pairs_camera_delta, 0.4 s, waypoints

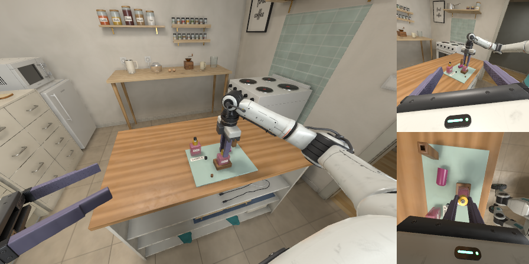R 121 94 625, 0 80 60, 23 58 -78, 28. L -228 110 300, 71 -34 61, 69 17 -71, 128. Camera 1354, 0 -80 -60

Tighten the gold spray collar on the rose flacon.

R: position x=+0 y=+0 z=+1 rotation rx=+0.0 ry=-1.8 rz=-1.4 grip=+11 | L: position x=+0 y=+0 z=+0
